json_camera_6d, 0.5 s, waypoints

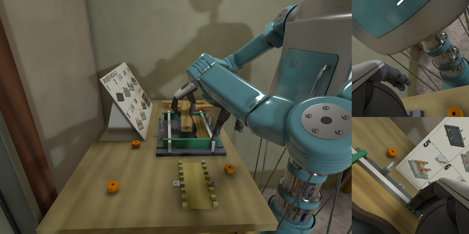R 39 -19 834, 12 88 47, -99 10 7, 39, tips 15 18 124, 21 71 126, 4 72 125. L 161 48 598, -1 91 41, -83 22 -51, 96, tips 15 9 124, 22 -103 125, 4 -103 126. Base. Camera 431, 2 -91 -41
{"right": {"position": [0.039, -0.019, 0.834], "rotation": [-0.015, 0.473, -0.881, -0.993, 0.096, 0.069], "gripper": 0.039, "thumb": [0.015, 0.018, 0.124], "index": [0.021, 0.071, 0.126], "middle": [0.004, 0.072, 0.125]}, "left": {"position": [0.161, 0.048, 0.598], "rotation": [0.556, 0.348, -0.755, -0.831, 0.219, -0.511], "gripper": 0.096, "thumb": [0.015, 0.009, 0.124], "index": [0.022, -0.103, 0.125], "middle": [0.004, -0.103, 0.126]}, "base": [0.000, 0.000, 0.000]}

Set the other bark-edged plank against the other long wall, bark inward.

{"right": {"position": [0.040, -0.001, 0.827], "rotation": [0.037, 0.473, -0.880, -0.993, 0.117, 0.022], "gripper": 0.024, "thumb": [0.016, 0.037, 0.120], "index": [0.021, 0.058, 0.123], "middle": [0.004, 0.064, 0.123]}, "left": {"position": [0.161, 0.048, 0.598], "rotation": [0.556, 0.348, -0.755, -0.831, 0.219, -0.511], "gripper": 0.096, "thumb": [0.015, 0.009, 0.124], "index": [0.022, -0.103, 0.125], "middle": [0.004, -0.103, 0.126]}, "base": [0.000, 0.000, 0.000]}
